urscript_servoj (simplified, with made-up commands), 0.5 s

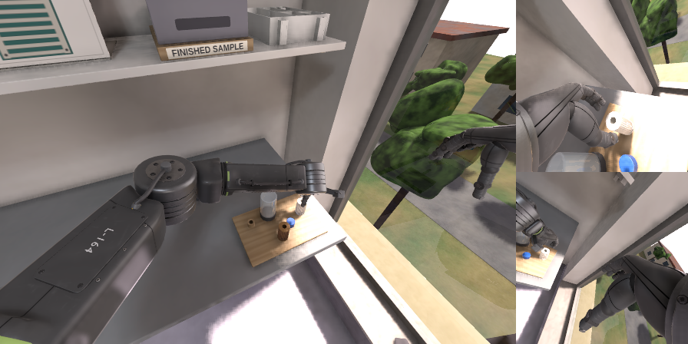R joints 35 128 -24 130 109 -48 24, 372 -382 1163, 0 0 -100, 100 0 0, 81, tips 13 -10 103, 18 89 104, 3 90 105, -11 90 102, -24 88 86. L joints 83 -9 -102 71 49 -67 80, 531 -178 916, 0 0 -100, -97 22 0, 49, tips 12 -8 104, 20 -70 105, 6 -70 105, -8 -33 55, -18 -33 50. Torso joints 739. Base. Camera 135 -8 1413, 72 -4 -69, -6 -100 0
right: servoj([0.6153, 2.2316, -0.4243, 2.2626, 1.9099, -0.8463, 0.4239])
right: rq_move(0)
right: set_thumb([0.013, -0.010, 0.103])
right: set_index([0.018, 0.089, 0.104])
right: set_middle([0.003, 0.090, 0.105])
right: set_ring([-0.011, 0.090, 0.102])
right: set_little([-0.024, 0.088, 0.086])
left: servoj([1.4537, -0.1546, -1.7807, 1.2478, 0.8637, -1.1703, 1.4025])
left: rq_move(99)
left: set_thumb([0.012, -0.008, 0.104])
left: set_index([0.020, -0.070, 0.105])
left: set_middle([0.006, -0.070, 0.105])
left: set_ring([-0.008, -0.033, 0.055])
left: set_little([-0.018, -0.033, 0.050])
set_torso([0.739])
set_base([0.000, 0.000, 0.0000])

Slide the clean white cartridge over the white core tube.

right: servoj([0.6163, 2.2319, -0.4216, 2.2609, 1.9132, -0.8496, 0.4221])
left: servoj([1.3035, -0.1605, -1.7078, 1.1814, 0.7163, -1.1739, 1.3454])
left: rq_move(142)
left: set_thumb([0.013, -0.016, 0.104])
left: set_index([0.020, -0.063, 0.105])
left: set_middle([0.006, -0.063, 0.105])
left: set_ring([-0.009, -0.033, 0.055])
set_torso([0.737])
set_base([0.000, 0.000, 0.0002])
